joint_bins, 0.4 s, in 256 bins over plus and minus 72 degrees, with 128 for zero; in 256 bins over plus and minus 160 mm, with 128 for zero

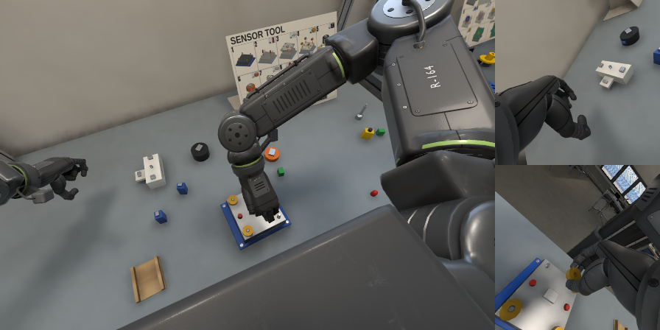R joints 103 36 -123 127 122 -72 -110, 267 -130 124, 0 -1 -100, -100 -8 0, 19, tips 13 22 104, 20 53 105, 6 53 105, -8 36 47, -19 35 42. L joints 106 70 -125 118 62 -38 38, 491 257 131, 0 0 -100, -92 40 0, 20, tips 14 -17 90, 14 -62 92, 5 -36 62, -8 -34 55, -18 -32 50. Torso joints 747. Base. Head -23 57. Camera 118 -25 584, 50 -21 -84, -39 -92 0

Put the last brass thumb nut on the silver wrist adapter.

128 128 128 128 128 128 128 13 128 128 128 128 128 128 128 128 128 128 128 128 128 128 128 128 128 128 128 128 128 128 64 128 128 128 128 128 128 128 128 128 128 128 128 128 128 128 128 139 134 111 128 128
